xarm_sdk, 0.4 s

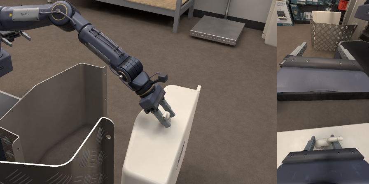R 117 -969 534, 6 -69 -72, -99 -10 1, 53. L 470 70 438, -22 -96 -18, -98 22 1, 110. Camera -693 -1199 1198, 76 33 -56, 43 -90 5
right.set_servo_cartesian([117.0, -968.7, 533.8, 179.1, -43.7, -83.4])
right.set_gripper_position(408)
left.set_servo_cartesian([470.0, 70.2, 437.7, 178.3, -79.5, -101.1])
left.set_gripper_position(850)

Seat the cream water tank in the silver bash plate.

right.set_servo_cartesian([117.7, -970.3, 552.6, 179.9, -44.7, -83.9])
right.set_gripper_position(334)
left.set_servo_cartesian([470.0, 70.4, 437.2, 178.3, -79.5, -101.0])
